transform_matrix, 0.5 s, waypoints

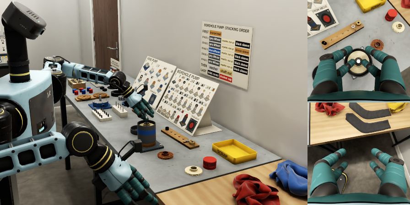R 476 -329 240, 60 22 -77, 34 -94 0, 56, tips 19 -36 131, 19 36 131, -19 36 131, -19 -36 131. L 422 481 156, 64 1 -77, 2 -100 0, 28, tips 19 22 131, 19 -22 131, -19 -16 131, -19 14 131. Base. Camera 549 -1050 708, -6 95 -30, 100 7 0
right matrix: 0.722 0.339 0.603 0.476 0.258 -0.941 0.219 -0.329 0.641 -0.002 -0.767 0.240; gripper: 0.056; thumb: 0.019 -0.036 0.131; index: 0.019 0.036 0.131; middle: -0.019 0.036 0.131; ring: -0.019 -0.036 0.131
left matrix: 0.766 0.022 0.642 0.422 0.018 -1.000 0.012 0.481 0.643 0.003 -0.766 0.156; gripper: 0.028; thumb: 0.019 0.022 0.131; index: 0.019 -0.022 0.131; middle: -0.019 -0.016 0.131; ring: -0.019 0.014 0.131
base: 0.000 0.000 0.000

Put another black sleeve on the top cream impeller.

right matrix: 0.722 0.339 0.603 0.476 0.258 -0.941 0.219 -0.329 0.642 -0.002 -0.767 0.240; gripper: 0.057; thumb: 0.019 -0.037 0.131; index: 0.019 0.037 0.131; middle: -0.019 0.037 0.131
left matrix: 0.766 0.021 0.642 0.421 0.018 -1.000 0.012 0.482 0.643 0.002 -0.766 0.141; thumb: 0.019 0.022 0.130; middle: -0.019 -0.003 0.127; ring: -0.019 0.001 0.126
